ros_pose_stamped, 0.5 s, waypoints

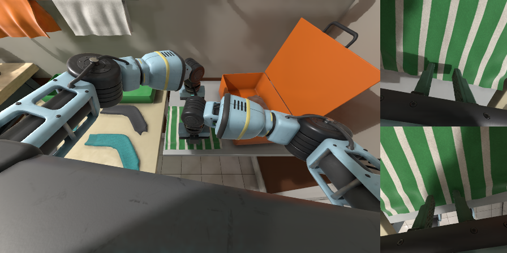R 420 35 804, 0 -1 -100, 17 -99 1, 34. L 616 73 807, 0 0 -100, -16 99 0, 34. Base. Head 9 57. Camera 179 11 1306, 53 9 -84, 16 -99 0
right_pose: {position: {x: 0.4196, y: 0.0346, z: 0.8044}, orientation: {x: 0.996, y: 0.084, z: 0.000, w: 0.007}}
right_gripper: {position: 0.0335}
left_pose: {position: {x: 0.6164, y: 0.0729, z: 0.8069}, orientation: {x: -0.080, y: 0.997, z: -0.002, w: 0.000}}
left_gripper: {position: 0.0337}
base: {forward: 0.0000, left: 0.0000, turn_left: 0.000}
head: {pan: 0.162, tilt: 0.999}

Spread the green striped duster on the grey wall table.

right_pose: {position: {x: 0.4181, y: 0.0348, z: 0.7967}, orientation: {x: 0.996, y: 0.084, z: 0.000, w: 0.007}}
left_pose: {position: {x: 0.6172, y: 0.0739, z: 0.7995}, orientation: {x: -0.079, y: 0.997, z: -0.001, w: 0.000}}
base: {forward: 0.0004, left: -0.0001, turn_left: 0.000}
head: {pan: 0.148, tilt: 0.999}
